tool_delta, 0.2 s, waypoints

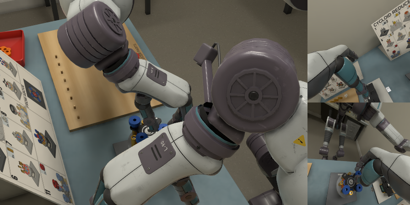R 24 596 519, 0 100 0, 99 0 -15, 14, tips 22 40 153, 34 74 155, 9 75 155. L -11 491 268, 0 100 0, 93 0 37, 119, tips 22 14 152, 30 -130 154, 6 -130 154. Camera 1538, 1 72 70, 100 -1 0

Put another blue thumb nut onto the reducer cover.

R500501505499499501486t501508498i499496499m500496498 L500500500
